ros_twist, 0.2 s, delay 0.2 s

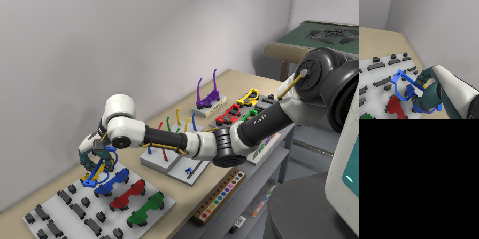R 515 -416 171, 1 -1 -100, 92 -39 1, 29, tips 15 23 124, 24 67 125, 6 67 125, -10 42 56, -22 41 51. Base. Camera 346 174 697, -12 -82 -56, -98 20 -9

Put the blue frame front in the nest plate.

twist: {linear: {x: -0.044, y: -0.036, z: 0.004}, angular: {x: 0.00, y: 0.01, z: 0.25}}
gripper: {position: 0.014}
thumb: {thumb_x: 0.000, thumb_y: 0.000, thumb_z: 0.000}
index: {index_x: 0.000, index_y: 0.000, index_z: 0.000}
middle: {middle_x: 0.000, middle_y: 0.000, middle_z: 0.000}
ring: {ring_x: 0.000, ring_y: 0.000, ring_z: 0.000}
little: {little_x: 0.000, little_y: 0.000, little_z: 0.000}
cmd_vel: {linear: {x: 0.000, y: 0.000}, angular: {z: 0.00}}
